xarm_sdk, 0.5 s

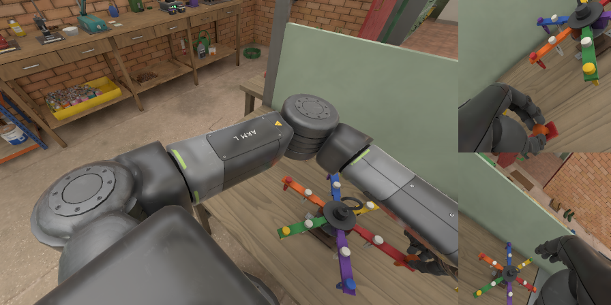R 416 -287 510, 0 0 -100, 100 0 0, 96, tips 15 -12 123, 21 106 124, 4 106 125, -13 107 122, -28 104 102. L 400 -162 135, -1 3 -100, -100 -3 1, 10, tips 14 -32 124, 24 -57 125, 6 -58 125, -10 -43 56, -22 -42 51. Base. Head 45 48. Camera 59 52 589, 45 47 -75, 71 -71 -2
right.set_servo_cartesian([416.1, -287.5, 509.6, 179.9, 0.0, 89.9])
right.set_gripper_position(850)
right.move_thumb(15.0, -12.0, 123.1)
right.move_index(21.1, 105.6, 124.2)
right.move_middle(4.0, 106.3, 125.3)
right.move_ring(-12.5, 106.7, 121.6)
right.move_little(-28.1, 104.4, 102.2)
left.set_servo_cartesian([399.6, -162.2, 135.0, 179.3, 1.5, -88.6])
left.set_gripper_position(91)
left.move_thumb(13.9, -32.4, 124.1)
left.move_index(23.9, -57.4, 125.1)
left.move_middle(5.6, -58.0, 125.1)
left.move_ring(-10.1, -43.0, 55.9)
left.move_little(-22.1, -42.1, 50.7)
base.move(0.0, 0.0, 0.0)
head.move(45.0, 48.1)

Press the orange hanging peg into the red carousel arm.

right.set_servo_cartesian([413.8, -286.8, 510.1, 179.9, 0.1, 89.9])
left.set_servo_cartesian([397.7, -163.7, 97.0, 179.3, 4.7, -88.5])
left.set_gripper_position(0)
left.move_thumb(15.5, -46.4, 119.0)
left.move_index(22.8, -51.5, 123.0)
left.move_middle(5.3, -50.0, 121.0)
left.move_ring(-10.2, -43.3, 55.8)
left.move_little(-21.7, -42.1, 50.6)
head.move(44.9, 48.0)
